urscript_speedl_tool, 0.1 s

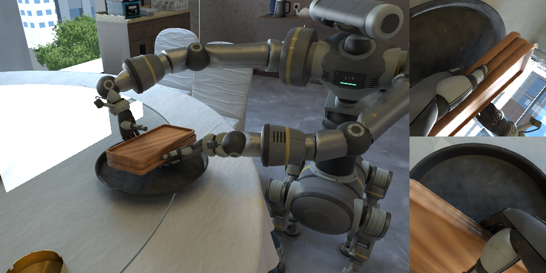R -191 469 876, 80 29 -53, -25 96 15, 81, tips 13 -11 103, 17 81 106, 3 90 105, -10 90 102, -24 88 86. L -107 437 831, -83 -42 36, 46 -89 3, 41, tips 57 -74 73, 29 -122 79, 5 -132 82, -19 -125 78, -42 -107 65. Camera 553, 0 46 89, 100 -1 0

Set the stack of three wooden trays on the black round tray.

speedl(in_tool([-0.001, 0.056, 0.017, 0.00, 0.00, 0.00]), a=5) # right
rq_move(0) # right
set_thumb([0.000, 0.000, 0.000]) # right
set_index([0.000, 0.000, 0.000]) # right
set_middle([0.000, 0.000, 0.000]) # right
set_ring([0.000, 0.000, 0.000]) # right
set_little([0.000, 0.000, 0.000]) # right
speedl(in_tool([-0.002, -0.047, -0.011, 0.00, 0.00, 0.00]), a=5) # left
rq_move(126) # left
set_thumb([0.000, 0.000, 0.000]) # left
set_index([0.000, 0.000, -0.010]) # left
set_middle([0.000, 0.000, 0.000]) # left
set_ring([0.000, 0.000, 0.000]) # left
set_little([0.000, 0.000, 0.000]) # left
